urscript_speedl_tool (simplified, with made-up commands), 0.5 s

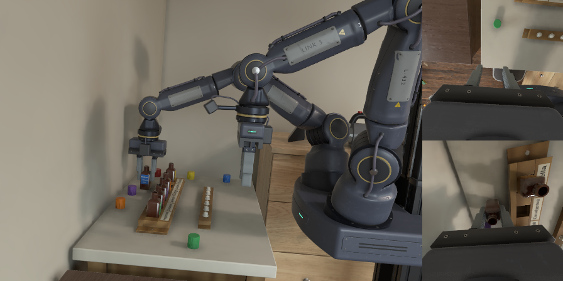R -180 342 1199, 0 100 1, 100 0 -9, 31. L 91 210 796, 0 100 0, 3 0 100, 46. Base. Camera 383, 1 17 99, 100 -8 0

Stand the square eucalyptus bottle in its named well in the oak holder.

right: speedl(in_tool([0.000, 0.002, -0.044, -0.01, -0.02, -0.11]), a=5)
right: rq_move(208)
left: speedl(in_tool([0.000, 0.000, 0.000, 0.00, 0.00, 0.00]), a=5)
left: rq_move(148)
set_base([0.000, 0.000, 0.000])
